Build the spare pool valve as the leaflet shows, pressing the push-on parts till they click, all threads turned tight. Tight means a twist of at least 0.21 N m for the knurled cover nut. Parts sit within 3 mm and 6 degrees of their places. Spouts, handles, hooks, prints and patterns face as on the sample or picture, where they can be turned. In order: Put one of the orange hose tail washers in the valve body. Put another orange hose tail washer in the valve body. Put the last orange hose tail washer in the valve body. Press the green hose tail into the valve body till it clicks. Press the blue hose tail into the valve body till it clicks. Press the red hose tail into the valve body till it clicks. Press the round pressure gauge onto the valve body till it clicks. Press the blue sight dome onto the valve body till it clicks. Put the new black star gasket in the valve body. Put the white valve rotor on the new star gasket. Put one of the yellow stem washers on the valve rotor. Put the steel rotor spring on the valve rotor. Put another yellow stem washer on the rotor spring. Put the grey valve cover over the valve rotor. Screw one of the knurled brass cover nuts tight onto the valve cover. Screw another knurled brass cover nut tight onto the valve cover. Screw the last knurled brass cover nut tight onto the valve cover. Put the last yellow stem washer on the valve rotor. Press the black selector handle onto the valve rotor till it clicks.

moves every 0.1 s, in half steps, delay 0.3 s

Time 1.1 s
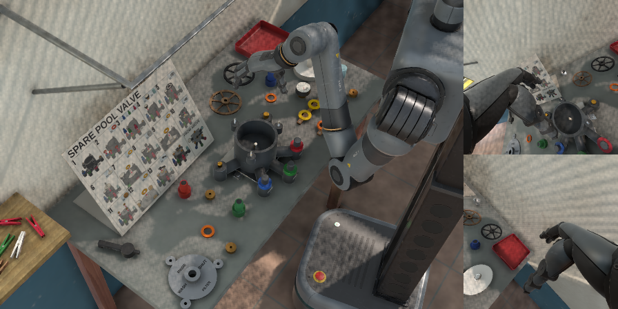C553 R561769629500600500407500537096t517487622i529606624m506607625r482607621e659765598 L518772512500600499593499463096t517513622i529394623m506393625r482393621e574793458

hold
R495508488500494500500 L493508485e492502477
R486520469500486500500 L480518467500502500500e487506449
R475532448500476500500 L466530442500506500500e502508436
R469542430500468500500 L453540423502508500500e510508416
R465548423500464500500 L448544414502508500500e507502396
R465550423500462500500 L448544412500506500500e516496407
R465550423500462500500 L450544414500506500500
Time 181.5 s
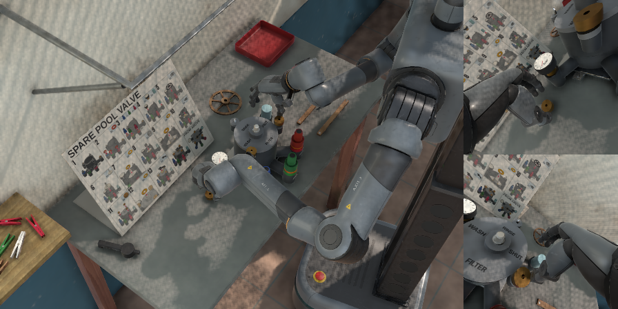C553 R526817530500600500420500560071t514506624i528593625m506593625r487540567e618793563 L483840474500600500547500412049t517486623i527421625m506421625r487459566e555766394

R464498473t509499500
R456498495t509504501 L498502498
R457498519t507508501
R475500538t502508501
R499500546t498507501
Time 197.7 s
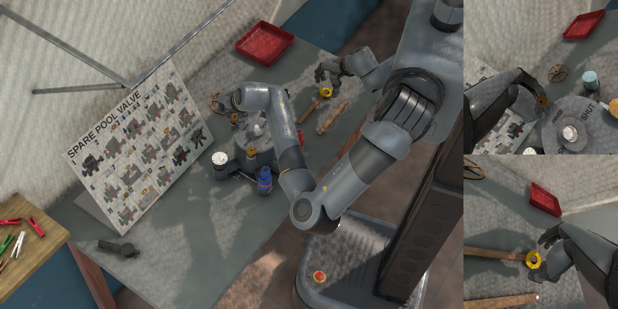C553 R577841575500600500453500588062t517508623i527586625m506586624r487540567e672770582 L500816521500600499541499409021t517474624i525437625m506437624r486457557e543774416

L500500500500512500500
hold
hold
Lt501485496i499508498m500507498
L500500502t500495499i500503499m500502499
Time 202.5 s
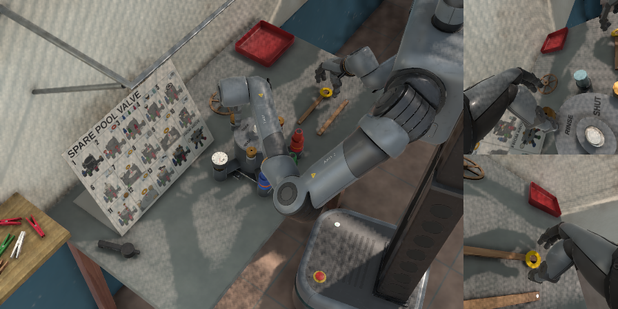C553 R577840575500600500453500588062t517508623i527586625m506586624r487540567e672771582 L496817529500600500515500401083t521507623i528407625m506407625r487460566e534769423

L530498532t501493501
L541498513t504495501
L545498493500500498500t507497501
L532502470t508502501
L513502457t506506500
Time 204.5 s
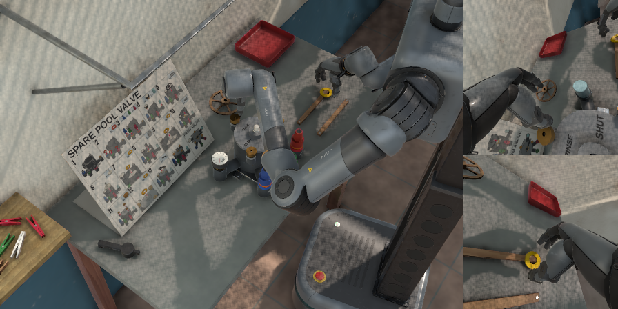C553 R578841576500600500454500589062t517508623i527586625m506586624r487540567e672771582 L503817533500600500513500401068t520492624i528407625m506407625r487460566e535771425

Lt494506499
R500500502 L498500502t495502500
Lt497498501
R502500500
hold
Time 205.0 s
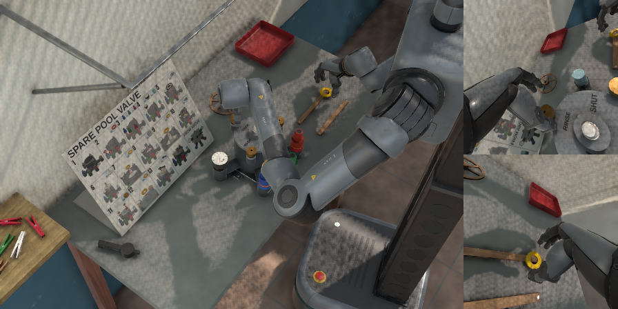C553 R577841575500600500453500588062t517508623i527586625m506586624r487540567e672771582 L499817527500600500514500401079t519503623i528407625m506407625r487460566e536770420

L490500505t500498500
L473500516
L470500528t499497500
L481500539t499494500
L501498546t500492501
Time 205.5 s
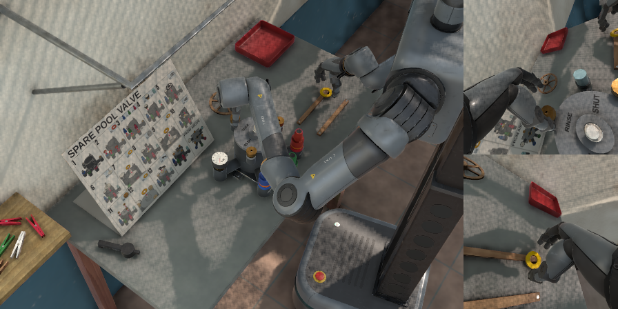C553 R577840575500600500453500588062t517508623i527586625m506586624r487540567e672771582 L498817528500600500514500401079t518503624i528407625m506407625r487460566e535769421

L521498548t502491501
L538498533t504493501
L552498504t503498501
L544498473t501502500
L523500451t500503500e513496451
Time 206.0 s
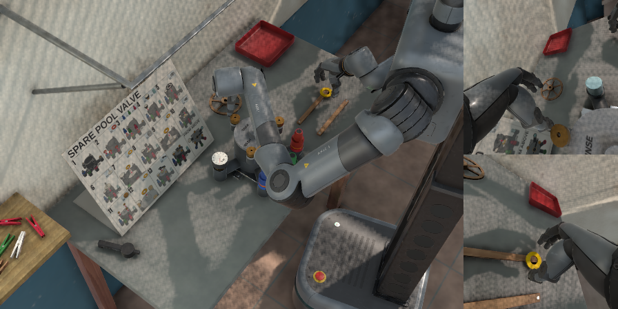C553 R577841576500600500453500588062t517508623i527586625m506586624r487540567e672771582 L497817538501600500514500401074t515497623i528407625m506407625r487460566e532770431

L497502450
L473502462t500502500
L467500478
L479500491
Lt497500500
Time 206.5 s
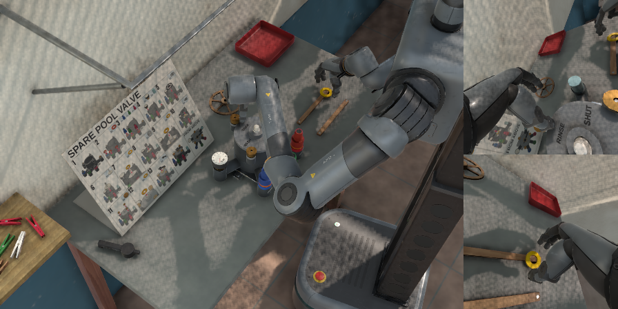C553 R577840575500600500453500589062t517508623i527586625m506586624r487540567e672771582 L503817529500600501514501401075t518499624i528407625m506407625r487460566e536770422

Lt497499500
Lt498498500
L500498498500496500500t499500500i500503500m500504500
L499498492500484500500t501500500i499509500m500510500
L497500488500478500500i499511500m500512500
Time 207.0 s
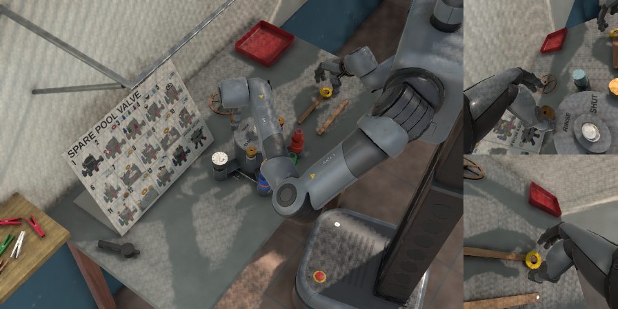C553 R577841575500600500453500588062t517508623i527586625m506586624r487540567e672771582 L500817527500600500514500401078t516501624i528407625m506407625r487460566e535769420

L501502486500486500500i499511500m500512500
L503500484i499511500m500510500
L503500484i500505500m500506500
L503500486m500501500
L503500486t500493500i500502499m500502499
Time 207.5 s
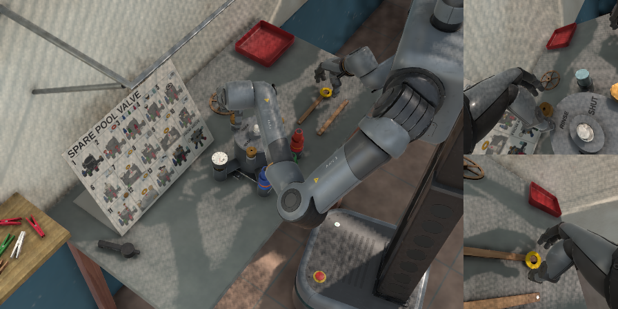C553 R577841575500600500453500588062t517508623i527586625m506586624r487540567e672771582 L499817525500600501526501403064t517501624i527420625m506421625r487460566e537770418

L503500488t500499500i500502500m500501500
L503500492t500495500i500502500
Lt500491500
Lt500488500
Lt500488500
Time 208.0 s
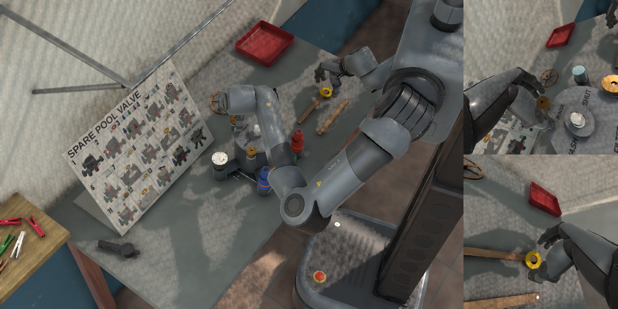C553 R577841575500600500453500588062t517508623i527586625m506586624r487540567e672771582 L500817521500600500525500403055t517498624i526426625m506426625r487460566e539770414

Lt500497500i500502500m500502500
Lt500491499i500506499m500506498r500500498
Lt500496500i500504500m500505500r500500501
Lt500491500i499508500m500508500r500500501
Lt500489500i499510500m500510500
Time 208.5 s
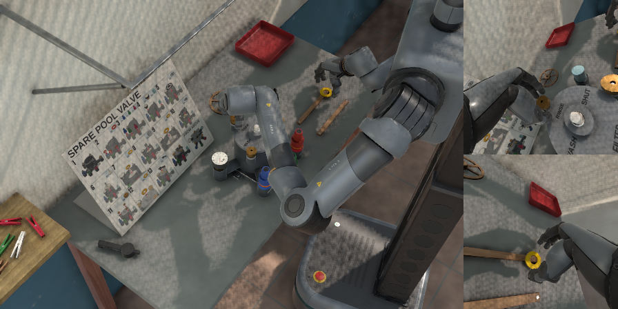C553 R577841575500600500453500588062t517508623i527586625m506586624r487540567e672771582 L500817521500600500525500403039t517484624i526429625m506428624r487460566e539770414

Lt500488500i500505500m500505500
Lt500498500i500499500m500504500
L500500500t502486496i499508497m500505497r500500499
Lt504470488i499518494m500514493r500500497
Lt505464484i498521492m500516491
L500498500500502500500t504470488i499517494m500513494r500500497
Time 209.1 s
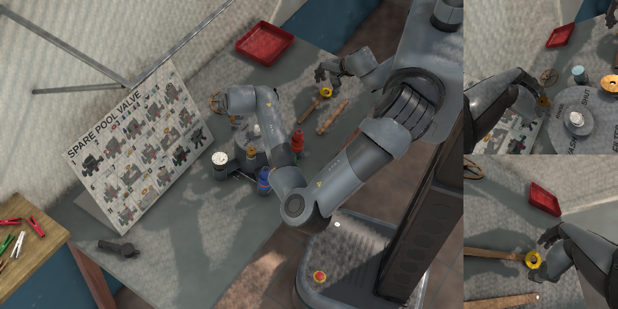C553 R577841575500600500453500588062t517508623i527586625m506586624r487540567e672771582 L500817521500600500525500403023t516475624i525434625m506437625r487460567e539770414

L500498500500510500500r500500497
L502500502500530500500r500500497
L502500500500566500500r500500497
L502500500498586500500
L502500500500578500500t504469488i498519494m500514494r500499497
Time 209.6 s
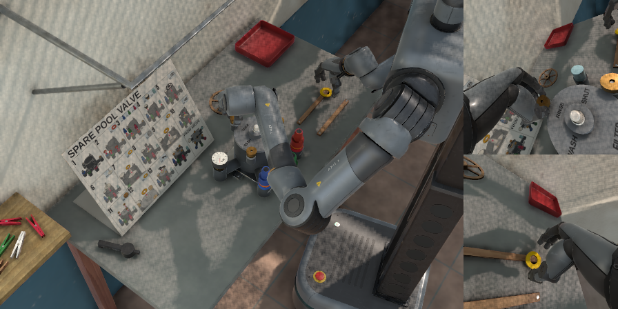C553 R577841575500600500453500588062t517508623i527586625m506586624r487540567e672771582 L500817521500600500519500402019t517473623i525436624m506439624r487460562e537768415

L502498500500554500500t505465485i498521492m500515493
L502498500500526500500t505463483i498522491m500516492r500499498
Lr500499498
Lt505461482i498523491m500516492
L502498498500500500500t505459480i498524490m500517491r500499499
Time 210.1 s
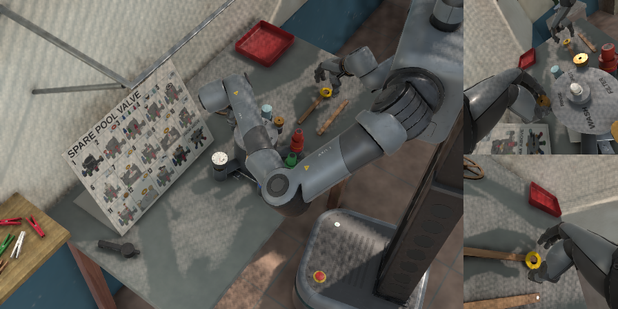C553 R577841576500600500453500589062t517508623i527586625m506586624r487540567e672771582 L500817521500600500460500408019t517473623i525436625m506439624r487459558e527760422

hold
hold
L502500498498544500500
L502500500498582500500
L502500500500562500500
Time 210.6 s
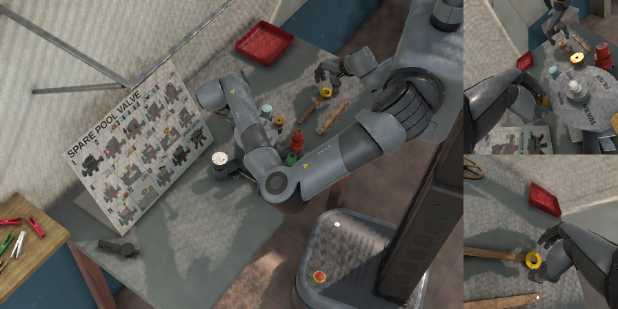C553 R577841576500600500453500588062t517508623i527586625m506586624r487540567e672771582 L500817521500600501459501409018t517472623i525436625m506439624r486457556e527760422

L502498498500524500500
hold
hold
L504500498500532502500
L504500498500560502500
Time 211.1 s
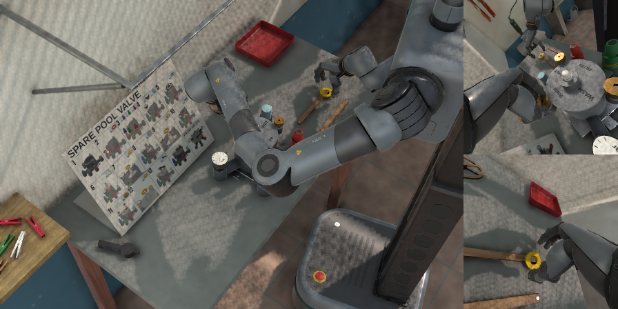C553 R577841576500600500453500589062t517508623i527586625m506586624r487540567e672771582 L500817521501600500426501432018t517472623i525436625m506440623r486457556e523758431

L504500498498546500500
hold
hold
hold
R502506498t500506500i500496500m500495500 L502498496t501478493i499513496m500508497
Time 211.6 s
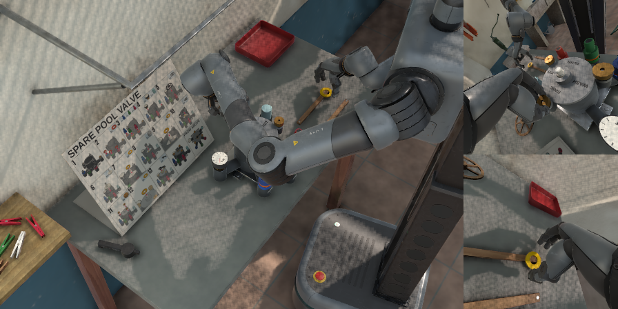C553 R577841576500600500453500589062t517508623i527586625m506586624r487540567e672771582 L501817522500600500410500456018t518473623i525436625m506441623r486457556e521756439

R502514498 L502496496t501500500i500501500m500501500
R502518498t500506500i500496500m500495500 Lt500501500i500499500m500499500
R502520498502498500500t500504500i500496500m500495500 Lt500501500i500499500m500499500
R502518498t500504500i500495500m500495500 Lt499500499i500498499m500498499
R500512498500500500500t500504500i500495500m500495500 Lt500501499i500497499m500498499
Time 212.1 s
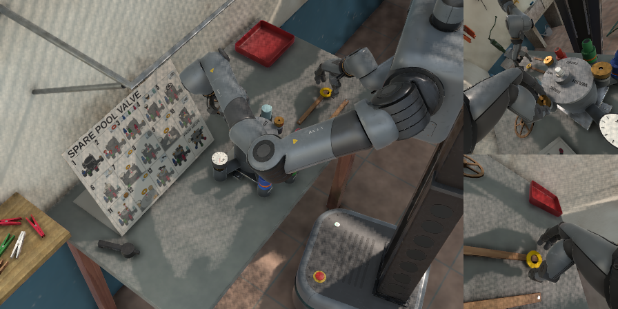C553 R577843575500600500453500588053t517513624i527583625m506581624r487540567e672771581 L501817522500600500410500457021t519475624i525435625m506440624r486457556e521756440

R500506500t500504500i500495500m500495500 Lt499506500i501492500m500489500r500501504
R500502500t500504500i499495500m500496500 L500500498t499507500m500486500r500501505
Rt500504500i499494500m500496500 Lt499504501m500489501r500501505
Rt500504500i499494500m500496500 Lt499500500m500497501r500501505
Rt500499500i500499500m500495500 Lr500501505
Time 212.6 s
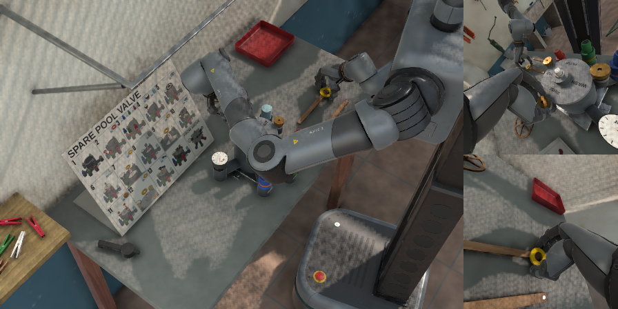C553 R577846575500600500453500588041t517518624i526576625m506574624r487540567e671772581 L501817521500600500410500457029t518478623i526430624m506435623r486458557e521756439

Rt500503499i500498499m500499499 Lr500501504
Rt501508499i500496499m500499499r500500498
Rt501512498i500494499m500497499r500500497
Rr500500497
Rt501511498i499493499m500495499r500500497
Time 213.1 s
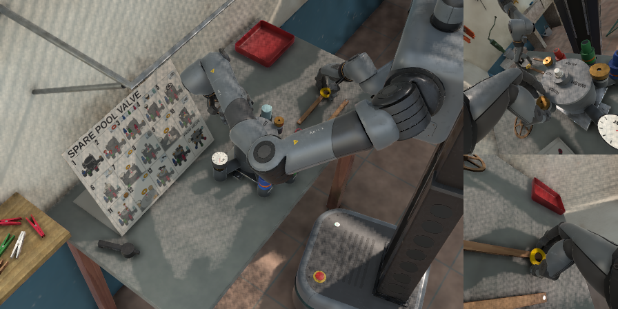C553 R577846575500600500453500588036t517519623i526572625m506571624r487540567e671772581 L501817521500600500410500457039t517481623i526426625m506426625r487460566e521756439

R500498500r500500497 L500490498500498500500t500506501i501494500m500494500
R500496500r500500497 L501476492500492500500
R500486498 L504468476500474500500t500504500
R498470496r500500497 L505470454500452500500
R485454483500496500500e491498509 L506474440500438498500
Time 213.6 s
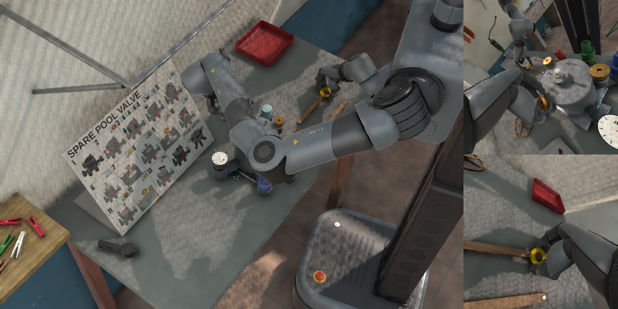C553 R577846575500600500453500588034t517521623i526572625m506571624r487540561e671772581 L501815521500600500410500456045t517484624i526423625m506423625r487460566e521755437

R465442459500488500500 L506480436502434498500
R448440444500482500500r500501499 L506486438502432500500
R438444438500480500500 L506488440500432498500
R436448435500480500500e435544489 L506490440500432498500
R437452431500480500500r500501499e427544489 L506492438500432500500
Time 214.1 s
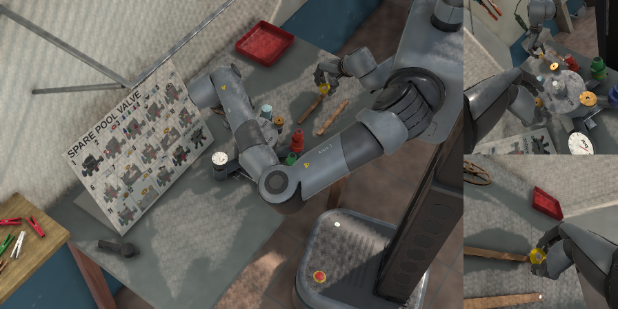C553 R572835569500600500448500585034t517521623i526572625m506571624r487540558e667775581 L502808507500600500443500418050t517486623i527420625m506420625r487460566e530753409

R437456431500478500500e423542485 L506494438498434500500
R435458429500478500500e419538480 L506498438500434498500
R435460429500478500500e413532476 L506502440500432498500
R435462431498478500500e414528474 L508506440500432498500
R433462429498478500500e412522470 L508512440500432500500
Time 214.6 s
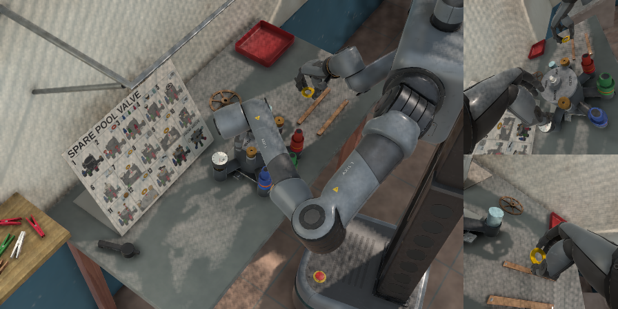C553 R556823553500600501434499575034t517521623i526572625m506571624r487542557e652784578 L503806492500600500498500400050t517486623i527420625m506420625r487460566e542746390

R433464429500478500500e410514468 L506518440500434500500e576522471
R433466427500478502500e412508468 L504532440500434500500e583550482
R433470427498478502500e414502466 L504552440498434500500
R431474427498478500500 L501564454498446500500
R431478427500478500500 L500566472498468500500
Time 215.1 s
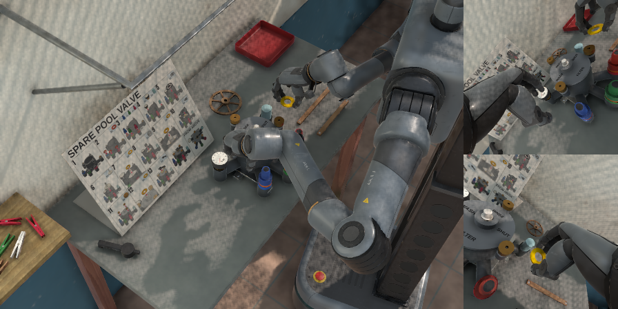C553 R538812534500600501419500559034t517521623i526572625m506571624r487542557e627791571 L505808476500600501557501418050t517486623i527420625m506420625r487460566e561741378

R438490436500480502500 L501552488498486500500
R453506451498484502500 L500524498
R472512470498490502500
hold
R500502500
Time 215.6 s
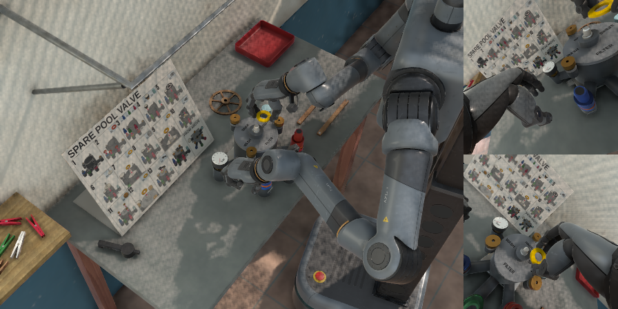C553 R518807512500600501408500540034t517521623i526572625m506571624r487542557e603790559 L506823465500600500585500447050t517486623i527420625m506420625r487460566e578757379

R502500502500500500500
hold
hold
R500502500500500502500
R502504502 L500500500
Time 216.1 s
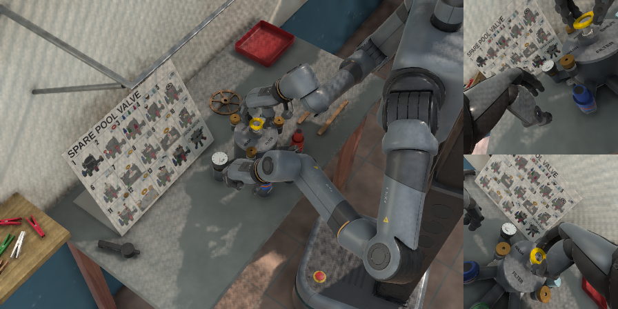C553 R516808510500600501407499538034t517521623i526572625m506571624r487542557e602789559 L506823465500600500585500447050t517486623i527420625m506420625r487460566e578757379

R502508502
R500512500
R500514500
R502516500
R502514500
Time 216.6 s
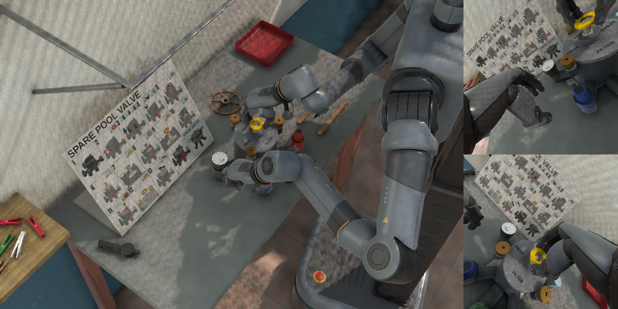C553 R516809510499600500407499537034t517521623i526572625m506571624r487542557e603790559 L506823465500600500585500447050t517486623i527420625m506420625r487460566e578758379

R500510500
hold
hold
hold
R500500500
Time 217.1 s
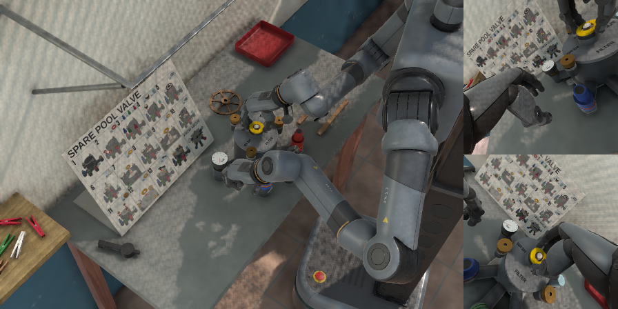C553 R516812510499600501407499538034t517521623i526572625m506571624r487542557e604790559 L506823465500600500585500447050t517486623i527420625m506420625r487460566e578758379

R500502500e498498506
R500504500
R500506500
R500508500
R500510500
hold
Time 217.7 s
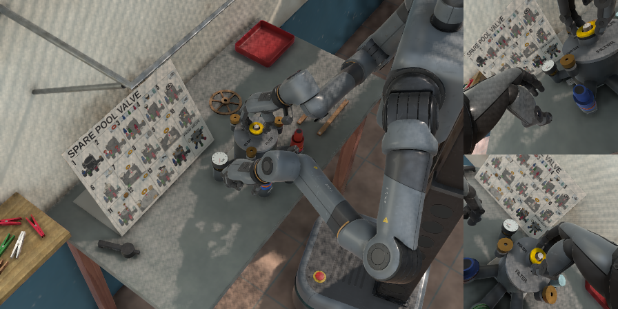C553 R516813510499600501407499537034t517521623i526572625m506571624r487542557e604790560 L506823465500600500585500447050t517486623i527420625m506420625r487460566e578757379

hold
hold
R500502500t501505499i500497499m500498499 L481498491502488500500t500503500i500497500m500497500
Rt499500500i500499500m500499500 L459498479502474502500
R500502500t500499500i500501500m500501500 L438502470504462506500
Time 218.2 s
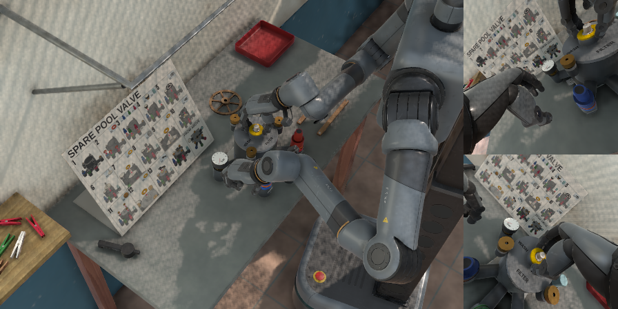C553 R516815510499600501407499538034t517521623i526572625m506571624r487542557e604790560 L506823465500600500585500447050t517486623i527420625m506420625r487460566e578757379

Rt500499500i500502500m500502500 L420508462506452506500
Rt500498500i500503500m500503500 L413514458506446506500
R500498500t500497500i500503500m500503500 L409514458506444506500e487554547
R500482500t500494500i501507500m500507500r500499504 L411516458506444506500e476550551
R504464506t501496500i501505500r500498506 L411516458508444507500e472546554
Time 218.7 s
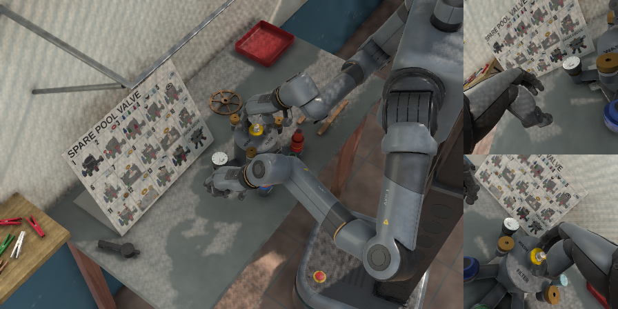C553 R516815510499600501407499538037t516519623i526573625m506572624r487542557e604790560 L493824459497600503596504472055t516489623i527417625m506417625r487460566e579765384

R522468536500496500500r500498506 L411518458510446507500
R540482567500490500500r500500505 L411518458510446507500
R550494584498488498500r500500504 L411518460510444505500
R552502586498490498500e573490573 L413516460510446505500
R552510584500490498500 L411518458510446505500
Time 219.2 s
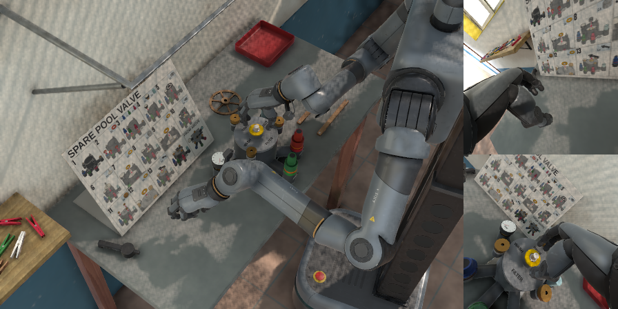C553 R519809515499600500406499535050t517514623i527580625m506580624r487540563e609790566 L466829446488599507595509529055t516489623i527417625m506417625r487460566e570780402

R551514582502490498500 L409522456512446503500
R549522580500490500500 L411524458514446503500e417486566
R547532575500490500500 L415522458512448503500
R536538557500492498500 L432520467510460503500
R522538534 L453518479508472503500
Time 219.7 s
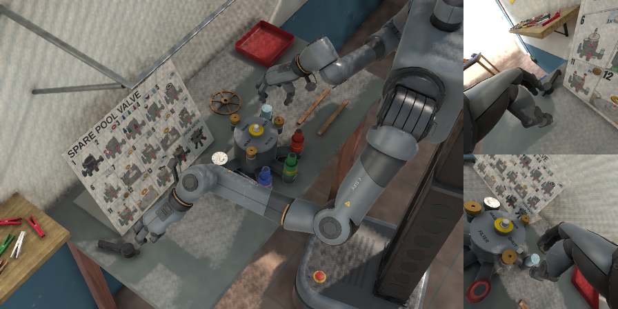C553 R533811538499600500403499526050t517513623i527580625m506580624r487540566e632785584 L442834435482598511569505573055t516489623i527417625m506417625r487460566e551782421

R509526515 L475512486504484502500
hold
hold
hold
L500498500
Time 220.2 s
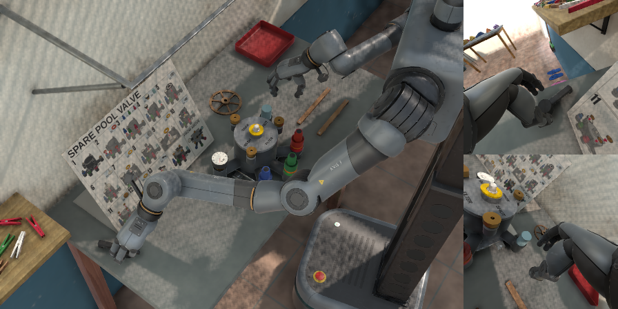C553 R540819549500600499402500521050t517513623i527580625m506580624r487540566e642780589 L428839429477597512546499589055t516489623i527417625m506417625r487460566e539776431

hold
L500504498500502500500t500494500i500505500m500505500
L504512496500504500500
L506522496498506500500i500505500m500505500
L504528498498508500500t500496500i500505500m500505500
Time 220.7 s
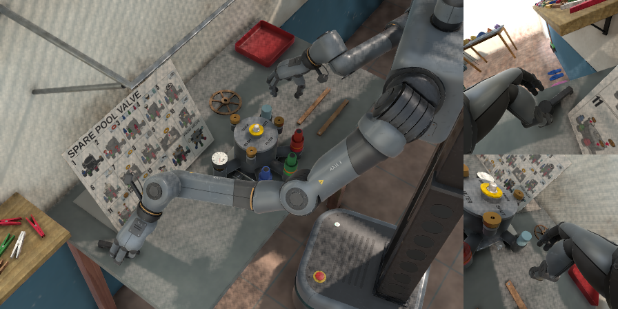C553 R540819549500600500402500521050t517513623i527580625m506580624r487540566e642780589 L428839428477596512546500589055t517489623i527417625m506417625r487460566e539776431

L502530498500506500500t500496500i500505500m500505500
L500522500i500505500m500505500
L500512500t500496500i500505500m500505500
Lt500496500i500505500m500505500
Lt500496500i500505500m500505500
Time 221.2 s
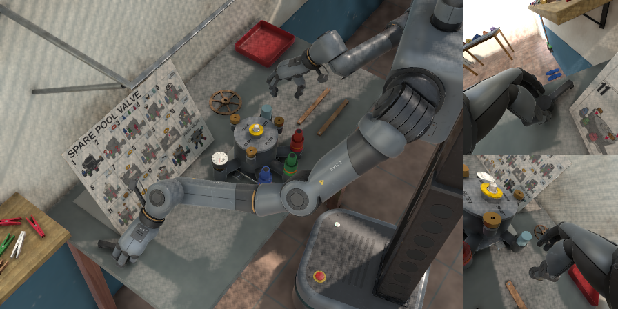C553 R540819548500600500402500521050t517513623i527580625m506580624r487540566e642780589 L429845428477597513550500586040t517482624i526425625m506425625r487460566e540777431

Lt500501500i500501500m500505500
Lm500505500
Lm500505500
Lm500505500
Lt500498500i500501500m500501500
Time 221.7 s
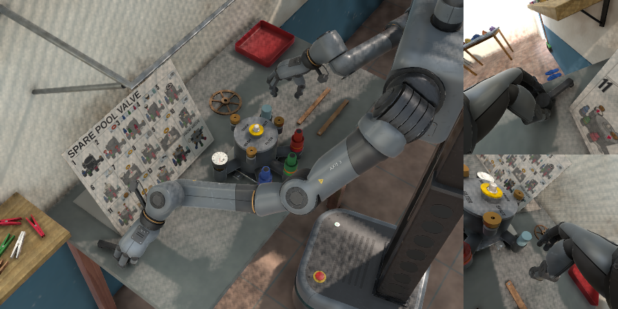C553 R540819548500600500402500521050t517513623i527580625m506580624r487540566e642780589 L429846428477597513550501586031t516479624i526430625m506433625r487460566e539777431

Lt501488498i500506499m500503498r500500499
Lt502473493i499513496m500510495r500500497
L500498500t504460484i498520493m500518491
L500484500t505459482i498522492m500520490r500500497
L500466500t506460483r500500497
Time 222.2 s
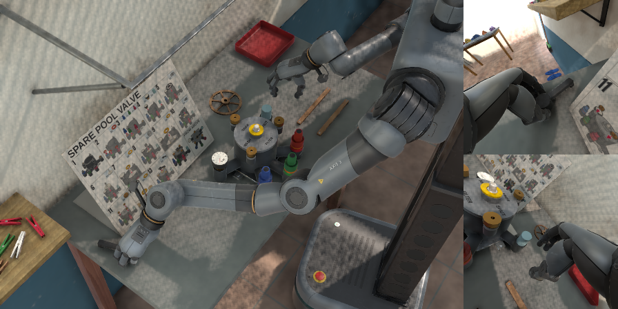C553 R540819549500600500402500521050t517513623i527580625m506580624r487540566e642780589 L429846428477597513550501586027t516477623i525432625m506436624r487460565e539777431

L502442502t505468488i499518494m500517492r500500497
L506416504500504500500t505470489r500500497
L513398511500508500500t506467488m500518492r500500497
L521396517500512500500t506463485i498521493m500520491e521502459
L528402526500518500500t507459481i498523491m500522489r500499498
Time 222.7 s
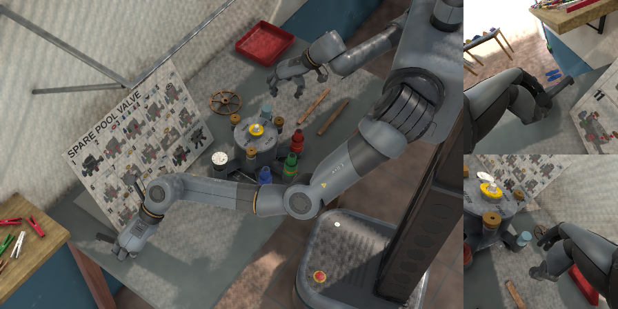C553 R540819549500600500402500521050t517513623i527580625m506580624r487540566e642780589 L430834428477596513551500586024t515475623i525432624m506436624r487460560e542778427

L538408535500526498500t507457479i498524491m500523488
L547416543500532498500r500499499
L555424552500536500500t507458480r500499499
L560436558500540500500e532502466
L566448563500544498500
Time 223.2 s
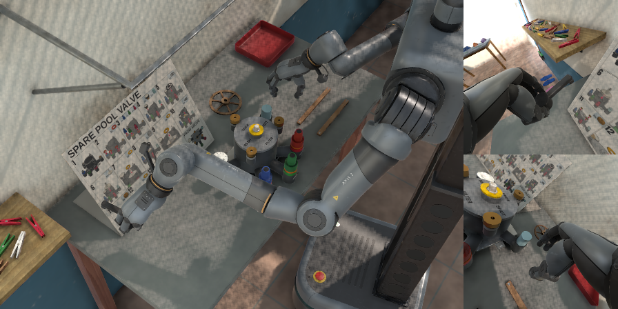C553 R540819548500600500402500521050t517513623i527580625m506580624r487540566e642781589 L439808436480597517567500574024t516474623i525432624m506436624r487459557e549779417

L572460567500548498500
L573468569502548500500
L573478573502550500500
L575484573500552498500
L577492573500552498500e524496476
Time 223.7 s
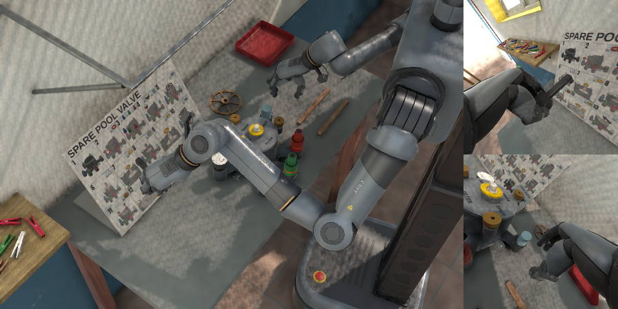C553 R540819548500600500402500521050t517513623i527580625m506580624r487540566e642780589 L455795452488597523589501545024t516474623i525432624m506436624r487458557e557780410

L577498575502552500500e522494477
L577504575502552500500
L575506575502550498500
L575510575500550498500
L575516575500552500500
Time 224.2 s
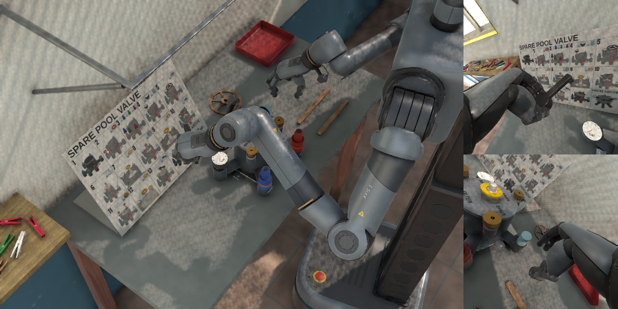C553 R540819548500600500402500521050t517513623i527580625m506580624r487540566e642781589 L478793474500597526600501494024t516474623i525432624m506436624r487458557e566780403

L575518573502552500500
L575522573502550498500
L575526573502548498500
L573528571502548500500
L564528565500544500500
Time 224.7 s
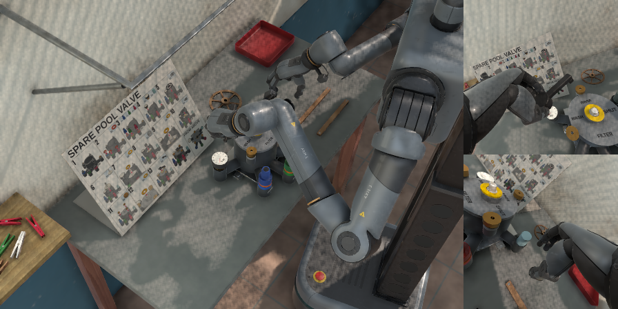C553 R540819548500600500402500521050t517513623i527580625m506580624r487540566e642781589 L499797494513597522586501449024t516474623i525432624m506436624r487458557e566779402

L551528552500534500500
L532522530502520500500
L513510513502508500500
Lt507460482i498523491m500522488r500499500
L500500500500500498500t506467487i498520493m500519491r500499499
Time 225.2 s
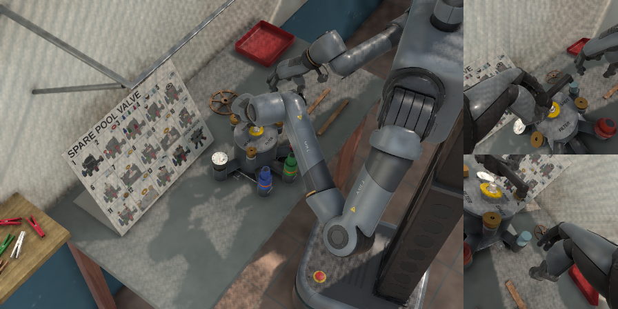C553 R540819549500600500402500521050t517513623i527580625m506580624r487540566e642781589 L515804509519597517563501423024t516474623i525432624m506436624r487458557e563780405

Lt505470489i499518494m500517492
hold
L500500498500500504500m500516492
L502500498495500508500
L504502498493500512500
